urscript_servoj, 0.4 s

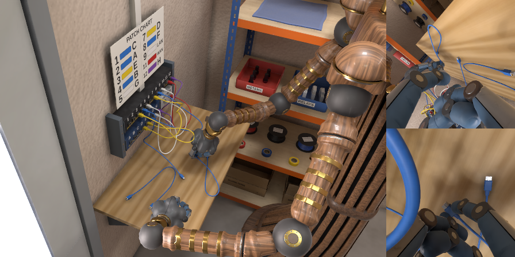R joints 1 23 -57 96 -1 -104 -98, 586 101 61, 32 -13 -94, -83 43 -35, 0, tips 0 21 147, 14 1 181, 0 -25 104, -14 1 181. L joints 87 53 -91 76 -68 91 79, 543 447 135, 2 -86 -52, -1 52 -86, 0, tips 0 -21 148, 15 0 179, 0 24 105, -14 0 179. Torso joints 483. Base. Camera 266 1226 1254, 22 -72 -66, -94 -34 5
servoj([0.0164, 0.4054, -0.9940, 1.6712, -0.0125, -1.8117, -1.7147]) # right
rq_move(255) # right
set_thumb([0.000, 0.021, 0.147]) # right
set_index([0.014, 0.001, 0.181]) # right
set_middle([0.000, -0.025, 0.104]) # right
set_ring([-0.014, 0.001, 0.181]) # right
servoj([1.5241, 0.9285, -1.5841, 1.3299, -1.1815, 1.5863, 1.3753]) # left
rq_move(255) # left
set_thumb([0.000, -0.021, 0.148]) # left
set_index([0.015, 0.000, 0.179]) # left
set_middle([0.000, 0.024, 0.105]) # left
set_ring([-0.014, 0.000, 0.179]) # left
set_torso([0.483])
set_base([0.000, 0.000, 0.0000])

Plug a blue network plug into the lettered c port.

servoj([0.0245, 0.3816, -1.0891, 1.7512, -0.2107, -1.8360, -1.6886]) # right
set_thumb([0.000, 0.026, 0.141]) # right
set_index([0.003, 0.000, 0.175]) # right
set_middle([0.000, -0.026, 0.111]) # right
set_ring([0.000, 0.001, 0.174]) # right
set_thumb([0.000, -0.026, 0.140]) # left
set_index([0.014, 0.001, 0.180]) # left
set_middle([0.000, 0.025, 0.111]) # left
set_base([0.000, 0.000, -0.0001])
